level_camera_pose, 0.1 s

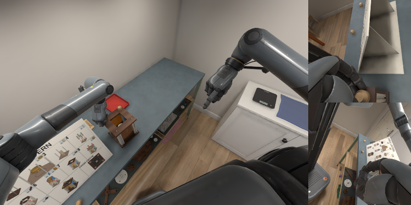R 256 393 358, 3 100 -1, -86 3 -51, 0, tips 35 77 94, 30 110 121, 6 40 65, -13 37 60. L -291 597 394, 2 95 31, 5 -31 95, 23, tips 17 -27 123, 25 -67 125, 6 -67 124, -13 -42 57. Base. Camera 799, 0 76 65, 100 0 0
R564598340503600499414503449000t500500500i500500500m500500500r500500500 L427649348502595531505469595023t500500500i500500500m500500500r500500500 B500500500

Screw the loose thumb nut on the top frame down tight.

L428649348488595528462469587029t500503500i500496500m500496500
